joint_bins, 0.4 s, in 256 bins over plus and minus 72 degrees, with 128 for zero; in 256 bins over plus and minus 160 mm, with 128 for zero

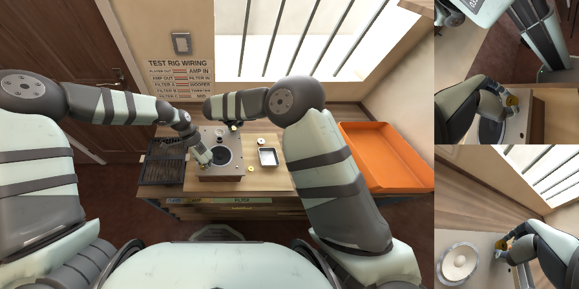R joints 121 -13 37 78 63 -13 38, 575 -77 125, 0 0 -100, 72 -70 0, 11, tips 13 23 104, 13 55 105, 6 37 60, -8 34 54. L joints 124 22 42 107 17 -46 -123, 380 56 126, -1 0 -100, 66 75 0, 10, tips 12 -23 104, 13 -55 105, 5 -37 60, -8 -34 54. Torso joints 754. Base. Head 0 55. Camera 127 1 636, 57 0 -82, 0 -100 0

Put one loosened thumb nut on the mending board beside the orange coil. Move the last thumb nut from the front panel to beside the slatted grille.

138 151 124 158 88 159 80 0 128 128 128 128 128 128 128 128 125 128 128 126 130 148 132 152 129 175 176 0 128 127 128 128 128 128 128 128 125 128 128 126 128 128 128 128 128 128
